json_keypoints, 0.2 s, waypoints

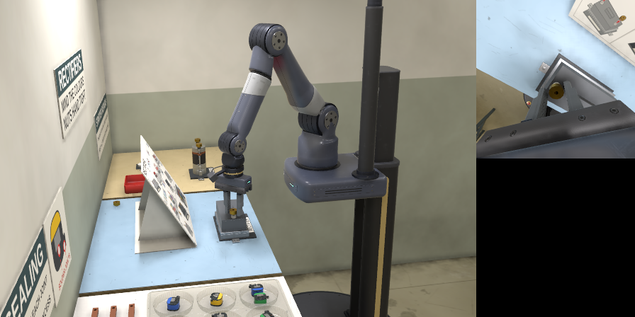R 395 190 93, 1 1 -100, 76 -64 0, 33. Base. Camera 605 1718 771, -14 -94 -31, -99 16 -2
{"arm": {"points": [393.5, 188.5, 213.1, 374.3, 207.0, 93.1, 414.9, 172.7, 93.1]}, "base": [0.0, 0.0, 0.000]}

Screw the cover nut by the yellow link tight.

{"arm": {"points": [393.4, 188.7, 213.5, 386.8, 196.4, 93.5, 402.2, 183.5, 93.5]}, "base": [0.0, 0.1, 0.000]}
